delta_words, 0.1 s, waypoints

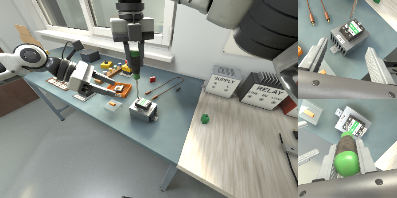R -45 151 348, 0 100 0, 96 0 27, 29. L -138 233 324, 79 59 20, 24 0 -97, 64. Base. Head 6 42. Camera 397, 0 67 74, 100 0 0

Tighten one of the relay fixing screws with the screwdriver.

R down 7 tipaway 0 close 11 L left 1 down 1 cw 1 B500500500 E502499
